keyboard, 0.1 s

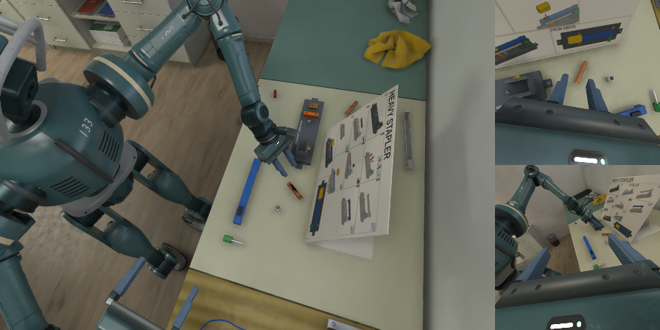R -221 548 55, 40 20 89, 89 16 -43, 110. L 42 752 388, 42 82 -39, -68 0 -73, 35. Base. Camera 851, -10 88 47, 99 11 0

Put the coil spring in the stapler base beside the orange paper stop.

L> a9 f5 s21 e2
